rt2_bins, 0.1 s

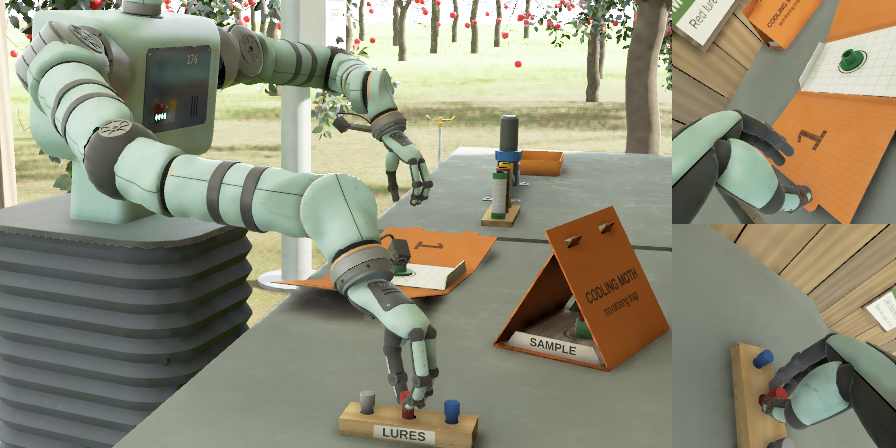R 676 -502 40, 8 -6 -99, 82 -56 10, 8, tips 13 28 104, 18 49 105, 4 50 105. L 393 258 87, 1 0 -100, -93 38 0, 33, tips 12 -17 104, 18 -63 106, 4 -62 105. Base. Camera 989 -1391 409, -39 90 -21, 91 40 0

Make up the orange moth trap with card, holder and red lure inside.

0 128 130 140 128 128 128 255 128 127 128 128 129 128 128 129 128 128 128 128 128 128 128 152 128 128 128 128 128 128 128 128 128 128 128 128
